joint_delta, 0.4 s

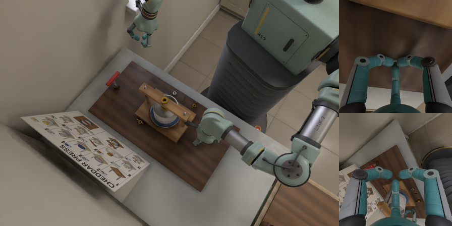R joints 75 77 -72 132 -143 112 61, 401 -392 198, 26 -13 -96, -68 68 -28, 17, tips 0 -17 132, 14 9 132, -14 8 133. L joints 75 23 -103 105 -135 91 -63, 424 70 10, -1 0 -100, -52 -85 0, 10, tips 0 12 132, 12 -7 133, -11 -6 133. Torso joints 435. Base. Camera 705 174 1031, -22 -27 -94, -78 63 0

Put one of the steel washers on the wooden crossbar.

R500500500501500501501501t500500500i499500500m500500500 L578531522576549553499490t500497498i495503497m505503497
